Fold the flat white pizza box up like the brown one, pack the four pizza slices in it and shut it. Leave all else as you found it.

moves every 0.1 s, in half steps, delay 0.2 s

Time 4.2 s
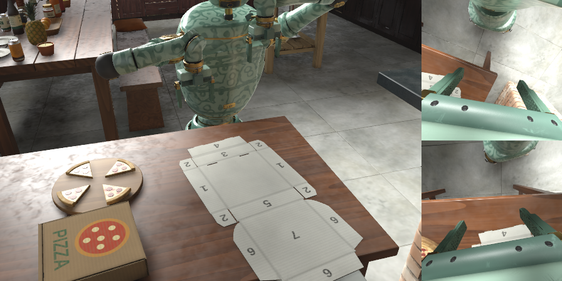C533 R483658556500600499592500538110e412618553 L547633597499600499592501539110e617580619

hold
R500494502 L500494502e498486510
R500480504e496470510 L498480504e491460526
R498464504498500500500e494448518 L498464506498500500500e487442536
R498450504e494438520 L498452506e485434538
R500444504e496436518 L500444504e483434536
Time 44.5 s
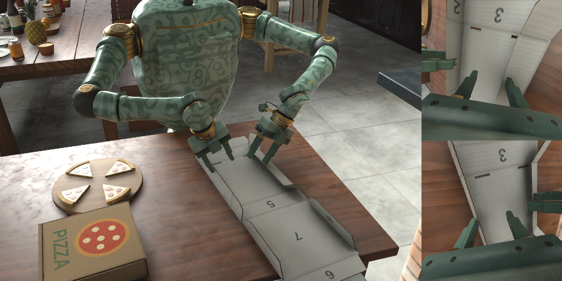C533 R506672479537592515585460535058e413621485 L530675489449583478577555532057e596614561

R522516509509500480500
R514516507507500486500
R512516506
R514518507502500496510
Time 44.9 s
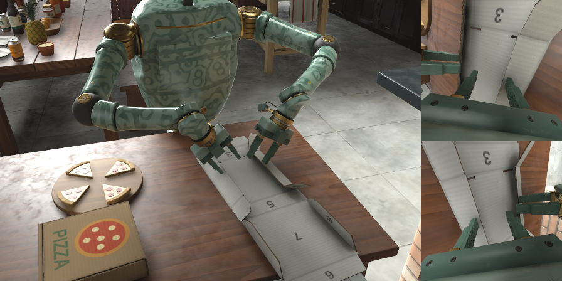C533 R510674481551584520577445532058e411627487 L530675489449583478577555532057e596614561

R514520507
hold
R508526504504498498491
hold
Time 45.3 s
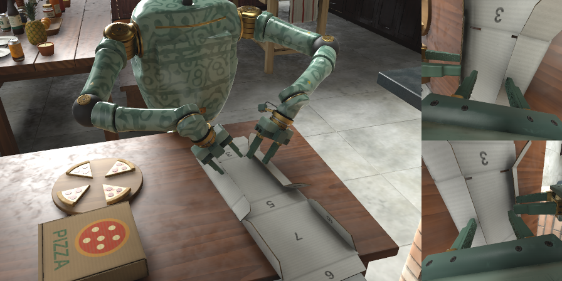C533 R511674482552583520577444532066e411627487 L530675489449583478577556531057e596614561

R510526504502500496500
hold
hold
hold
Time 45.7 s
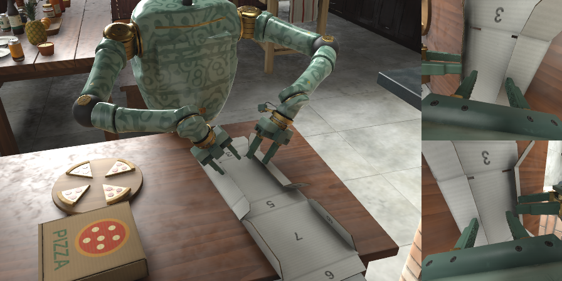C533 R510675481552583520577444532057e411627487 L530675489449583478577555531057e596614561

R512514498 L494506494
R512508490 L498502488
R517506479 L503500478
R517504477 L505500474
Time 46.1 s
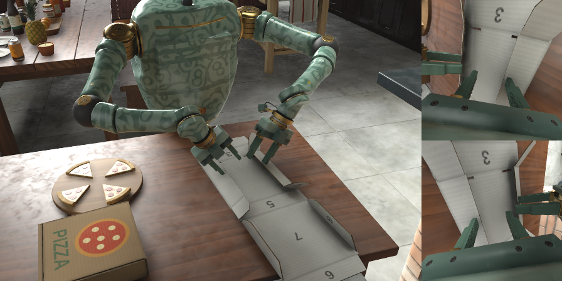C533 R511675480552583521577444532057e412627487 L530675489449583479577556532057e595614561

R513504484 L501500482
hold
L494502498
hold
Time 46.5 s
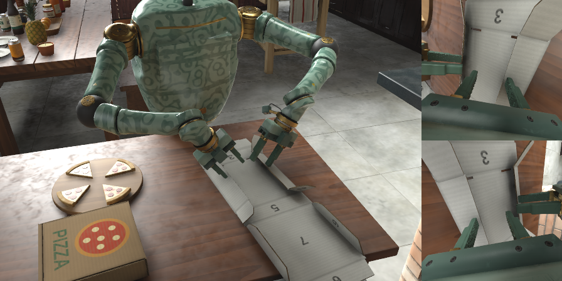C533 R513675477552582521576443531057e414627486 L532674485448583479576556532058e594615559

hold
hold
hold
R494492502498500506500 L502488504502500496500
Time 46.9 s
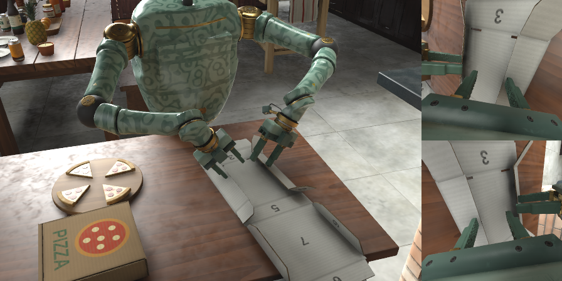C533 R513675477553582521576443531057e414627486 L532674485448583479576556532058e594615559

R480478499495500514500 L516472513504500488500
R458468490493498518500 L537466521507500482500
R445466482491498520500 L551466526509502478500
R463476485490492512500 L539476523505510482500
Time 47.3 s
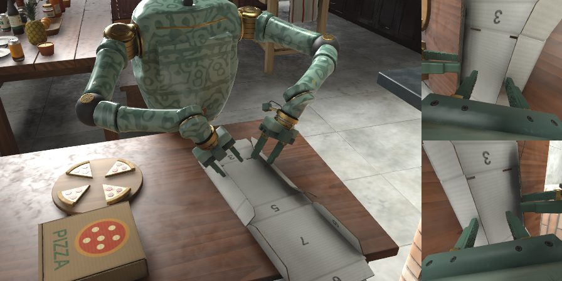C533 R509671476547586519580450533057e413622485 L535671487454586481580550533057e596609560

R488486490490484502500 L517486517496518488500
R500490492490478496500 L509490514492524488500
R502490492488474494500 L507490516492528488500
R502490492486472493500 L505490518493528486500
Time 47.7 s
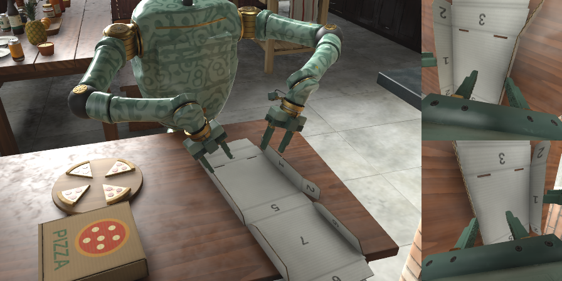C533 R503666472540590516578457545057e411619484 L542666492464592485589539523057e598604562

R504492492486472493500 L505490520491528486500
R508494492488474494500 L503494524490528488500
R512498490488474494500 L501498528492530488500
R516502489486474493500 L499502528493530486500
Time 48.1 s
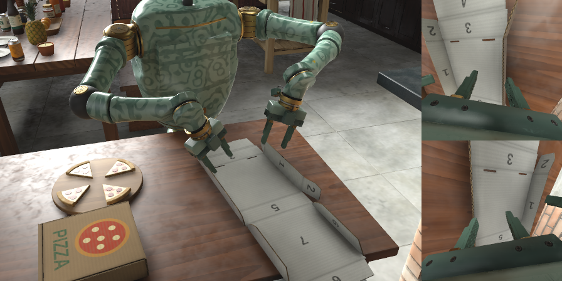C533 R504665471541590516566459563057e412619484 L543664495470594485595531503057e599602564

R517502487486474491500 L499502528493528486500
R517500487486474491500 L499500530491528486500e508490512
R515500487486474493500 L499500530490528488500
R514502489486474493500 L499502530492528488500
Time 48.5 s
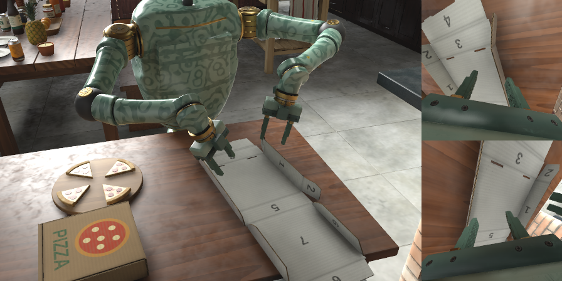C533 R508665468543589516549463579057e416621484 L543664501477596485596520480057e601601567

R516504489488474494500 L499502530492528488500
R515502487488474494500 L499500530493530486500
R516500489486474493500 L499500530493530486500
R516500489486474493500 L497500528492528488500
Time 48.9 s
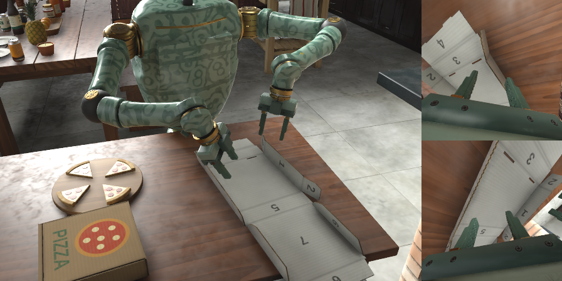C533 R511666465543589516530469590057e421623484 L543665508483597482590508458057e602601569

R516500489486474491500 L497502528490528488500
R515502487486474491500 L499502528491528486500
R514502489488474494500 L499500528493528486500
R514502489488474494500 L499500528492528488500
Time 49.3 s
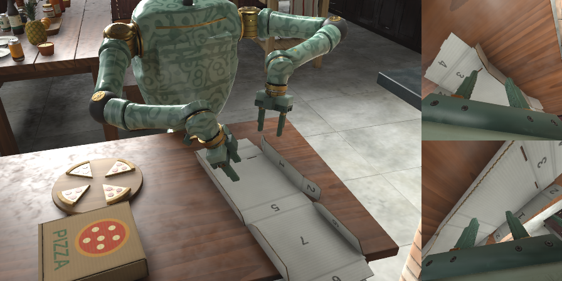C533 R515666462545588517509477597057e425624485 L543665514489597478579495438057e604601572

R514506491486474493500 L499502526492528488500
R512518498486474493500 L501504518493528486500
R510524504486474493500 L504506510491530486500
R508528506486474493500 L506506508490530488500
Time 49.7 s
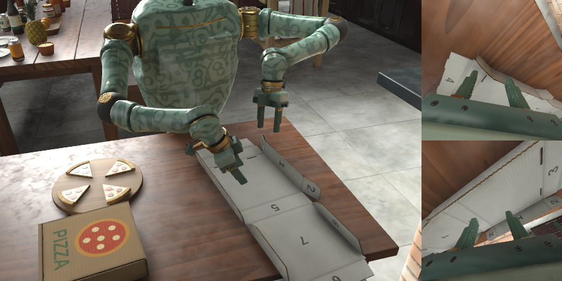C533 R518668460545587518484488598057e430626486 L543666520495596473560481422057e605601574

R510530508488476492500 L506506508492528488500
R508526508490480494500 L506504506494522490500
R504520506492484496500 L504504504494516492500
R502508504494490498500 L502502502496510496500
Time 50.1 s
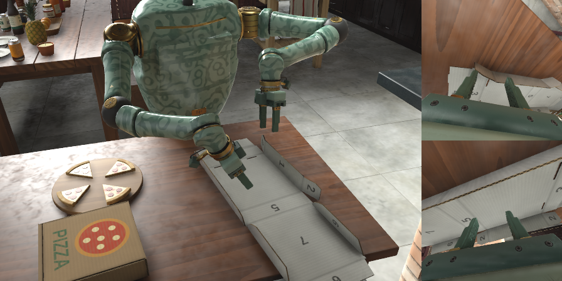C533 R520675461546587519466497594057e432630488 L544667521498595468540471413057e606603577

hold
hold
hold
R500500500
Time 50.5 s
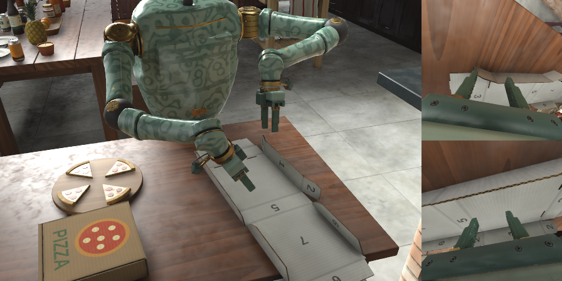C533 R521676462546587519462500592057e432631488 L545667522498594466536469412057e606604578

hold
L500498502
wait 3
R504516502500500500538 L500500502500500500460
R508534502 L500502502500500500460
R508536500 L504512500500500500460
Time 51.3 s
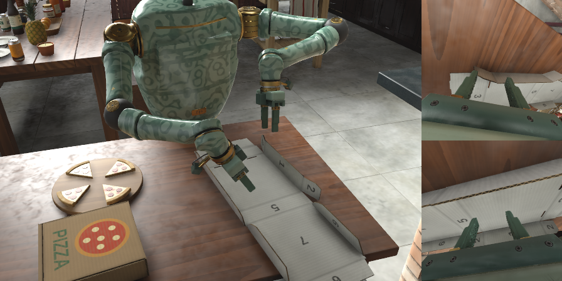C533 R521676462546587519462500592057e433632488 L545667522498594466536469412055e606603578

R504530500 L508528496
R502526502 L506550498
R500522500 L502566502
R498518500 L494554502
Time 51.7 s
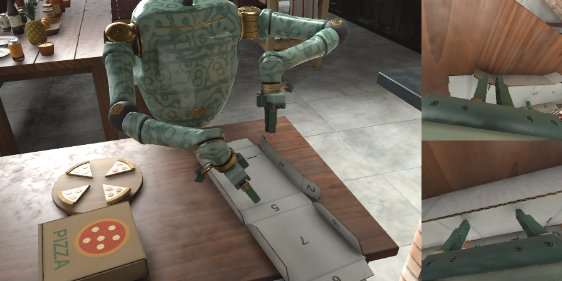C533 R522684462546586519462500592094e435635490 L546674521498594467536469412013e606608578

L486534501
L464514501500500498500
L446502500
L448496492e472498447
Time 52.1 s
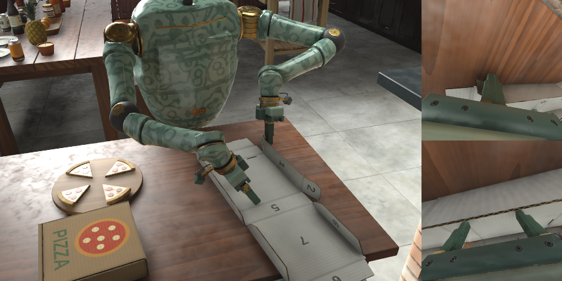C533 R522684462547586519462500592094e435635490 L543682522499594467536469412000e604614574

L459494482
L465494465500498498500
L470494449502498494500
L484496445504496490500
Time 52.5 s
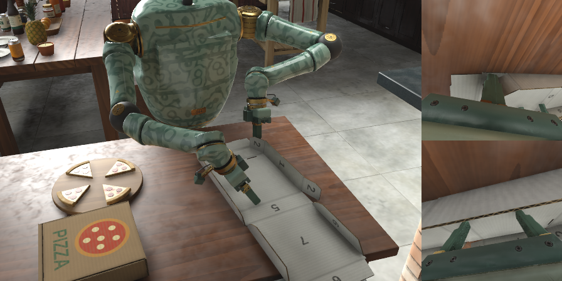C533 R522684462547586519462500592094e435635490 L532682519500594467536469412000e597613563

L498498448505496486500
L510500456505496486500
L519500463504496488500
L533500469504496490500
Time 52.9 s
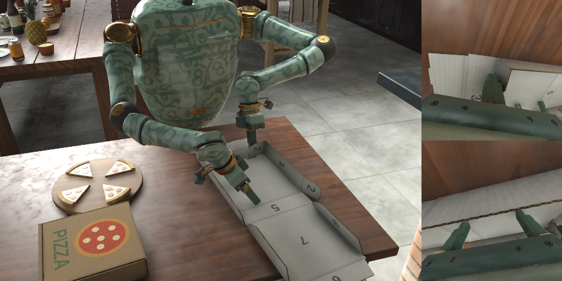C533 R522684462547586519462500592094e435635490 L530681507510595470536469412000e588611552

L543500474504496492500
L545498482502498494500
L540494491
L522476497
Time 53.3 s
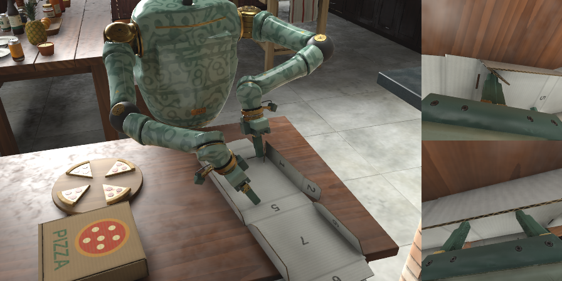C533 R522684462547586519462500592094e435635490 L538681502517595474537469412000e589609552

L502456500
L492444500
L494440500500500502500
L512458510498502504500
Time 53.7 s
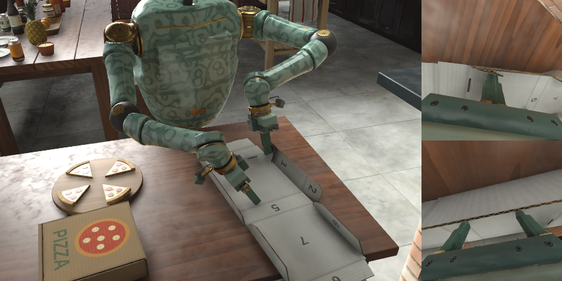C533 R522684462547586519462500592094e435635490 L540674502517595473536469412000e591603554

L531480521498502508500
L543496528498502510500
L547510530496504510500
L533528519498504508500
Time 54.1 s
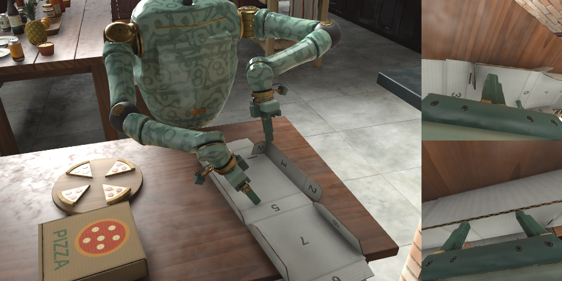C533 R522684462547586519462500592094e435635490 L544666505512595471537469412000e598601562

L514542509500502504500
L490540496500500502500
L476528489
L472512489
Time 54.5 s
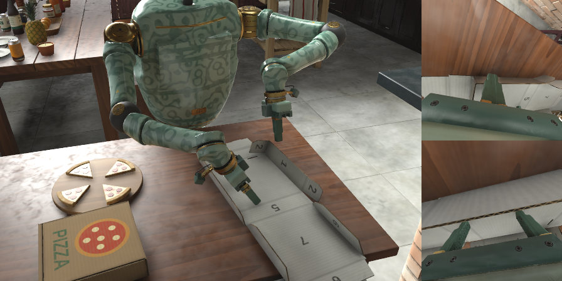C533 R522684462547586519462500592094e435635490 L550673509507595470536469412000e601607568

L476494491
L484472495
L490456500
L478464499
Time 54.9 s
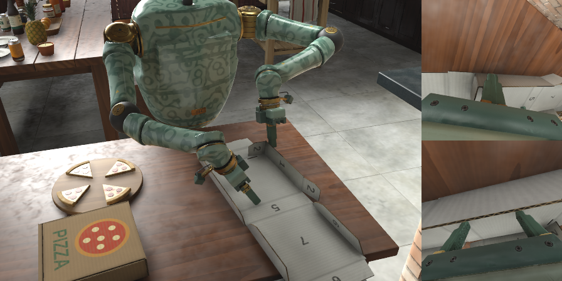C533 R522684462547586519462500592094e435635490 L544673507507595470536469412000e599606564

L462480493500500502500
L439492484498500504500
L417498477498502504500
L403500474498502504500
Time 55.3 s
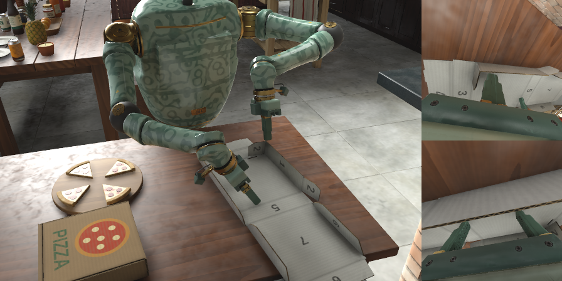C533 R522684462547586519461500592094e435635490 L538667506506595469537469412000e594603558

L401502474498502504500
L401502474498502506500
L401502474498502506500
L401502474498502506500
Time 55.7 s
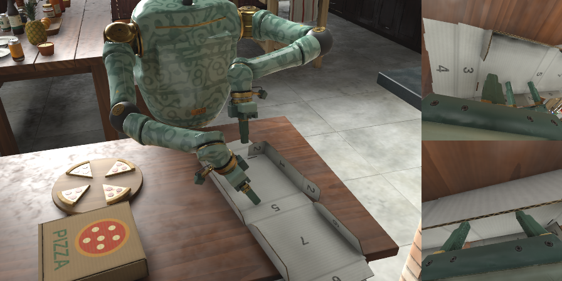C533 R522684462547586519461500592094e435635490 L513667500502595468536469412000e579603544

L399500474498502506500
L401500474498502506500
L405500474496502506500
L417500477
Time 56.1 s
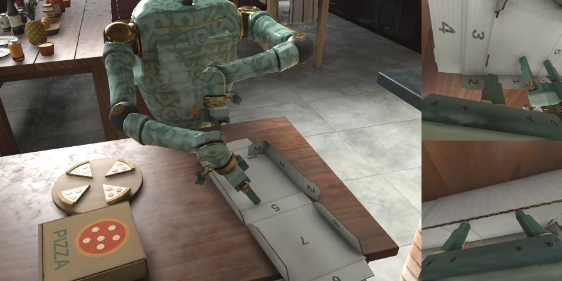C533 R522684462547586519461500592094e435635490 L491667495499594467536470412000e560605534

L437500482498502504500
L466500489
hold
hold
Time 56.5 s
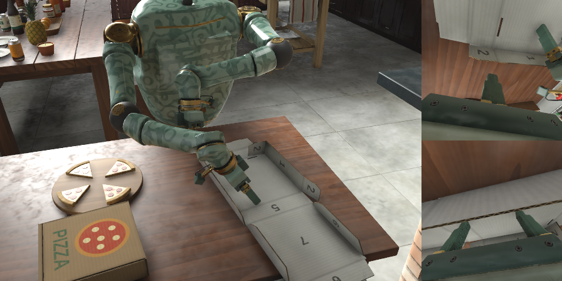C533 R522684462547586519461500592094e435635490 L477667492496594465536469412000e548606531

hold
hold
hold
L502502498
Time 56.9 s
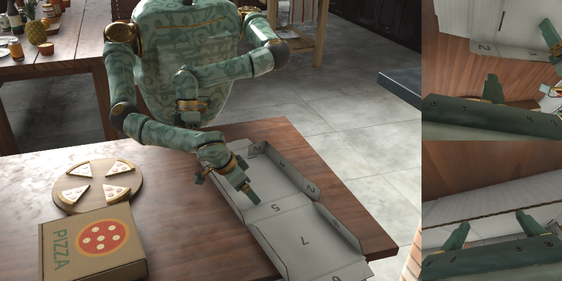C533 R522684462547586519461500592094e435635490 L477667491496594465536469412000e548606531

L502502496
L502502496
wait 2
L500530500
L500560500
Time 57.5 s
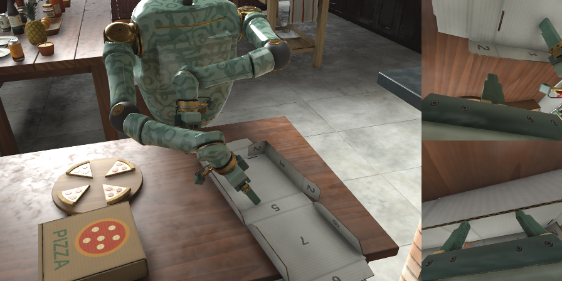C533 R522684462547586519461500592094e435635490 L477668491496594465536469412000e548606531

L502568500
L504558502
L511536516
L521512531
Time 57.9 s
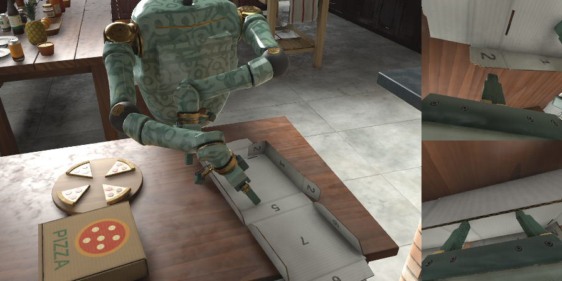C533 R522684462547586519461500592094e435635490 L477681491496594465536469412000e547615532

L536500541
L550498542
L557498530
L558496510
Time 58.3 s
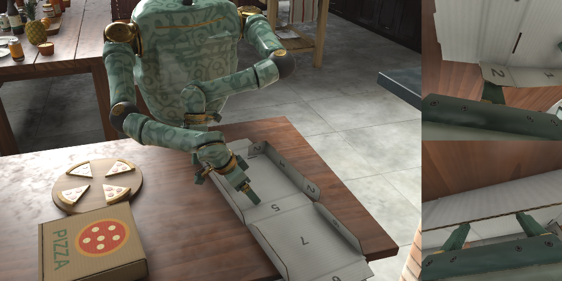C533 R522684462547586519461500592094e435635490 L486682501495593465536469412000e556615534

L554496492
L551496476
L539498467
L527500463
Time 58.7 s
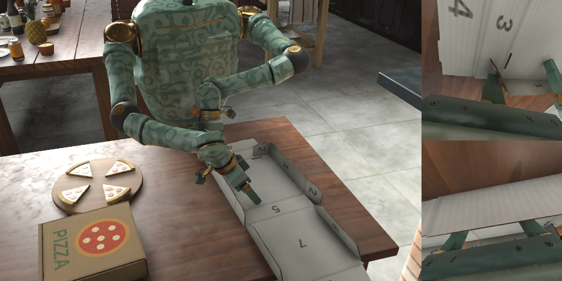C533 R523684462548586519462500593094e435635490 L497681498495594465536469412000e567613538

L516500453
L504500440
L486500443
L474498453
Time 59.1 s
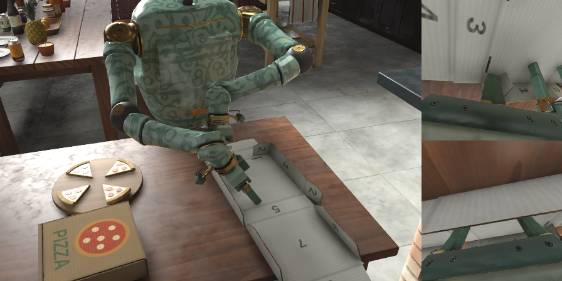C533 R523684462548586519462500593094e435635490 L500681487496594465536469412000e567614538

L481486471
L492470492
L502450502
L506436506
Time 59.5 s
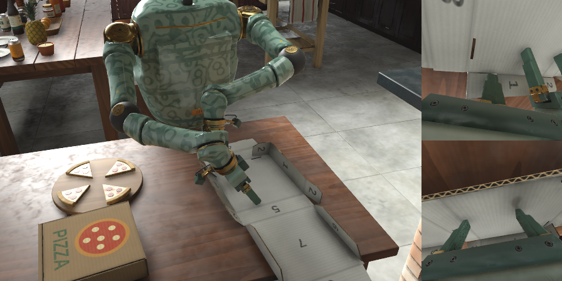C533 R523684462547586519462500592094e435635490 L497677483496594465536469412000e562612535

L494448502
L476470495
L452488488
L438502486
